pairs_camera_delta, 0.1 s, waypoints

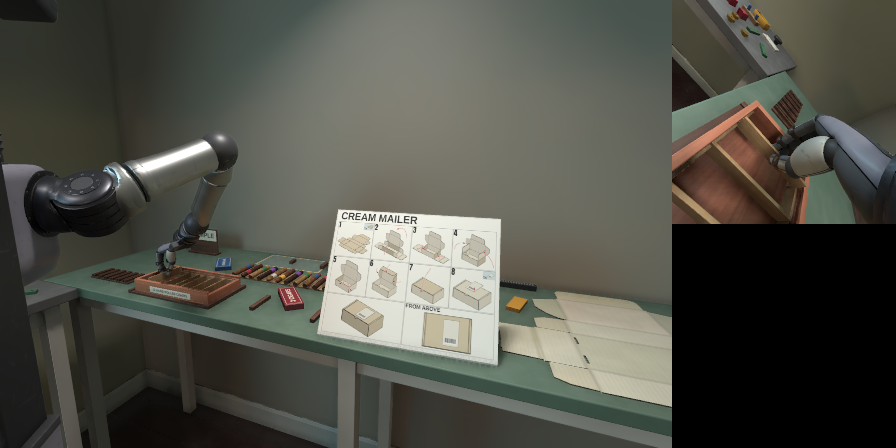R -528 149 1082, -14 97 22, -93 -20 31, 0, tips 12 33 104, 19 46 105, 5 45 105, -8 36 47. Base. Camera 411, 1 -98 -20

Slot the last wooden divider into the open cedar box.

position x=+0 y=+12 z=+2 rotation rx=-0.2 ry=+0.0 rz=+0.0 grip=+1 thumb thumb_x=+0 thumb_y=+7 thumb_z=-2 index index_x=+0 index_y=-3 index_z=-1 middle middle_x=-1 middle_y=-4 middle_z=-2 ring ring_x=+0 ring_y=-1 ring_z=+1 | base forward=+0 left=+0 turn_left=+0.0
